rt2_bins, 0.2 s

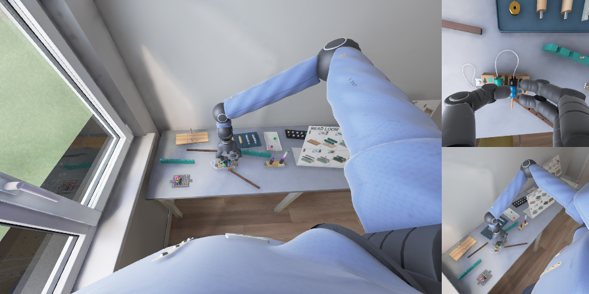R 633 -107 60, -1 -13 -99, -3 -99 13, 15, tips 0 -19 159, 15 18 160, -15 18 160. Camera 132 -11 843, 61 -5 -79, -9 -100 0

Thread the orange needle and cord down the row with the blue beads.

0 103 131 127 123 126 128 231 128 128 128 128 128 128 128 128 128
